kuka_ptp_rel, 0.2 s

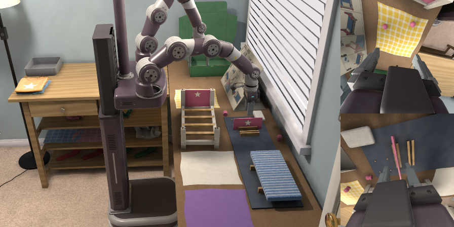R joints -9 54 25 52 0 48 12, 573 -103 883, 1 0 -100, -4 -100 0, 45. L joints 18 24 3 127 1 26 -108, 362 286 993, 0 -1 -100, -100 -1 0, 94. Torso joints 750. Base. Camera 50 -1794 1876, 6 86 -50, 100 -8 -2

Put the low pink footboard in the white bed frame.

R: PTP_REL {A1 -0.05, A2 1.08, A3 -0.05, A4 -0.59, A5 -0.03, A6 -0.36, A7 0.06}
R: GRIP(39.0)
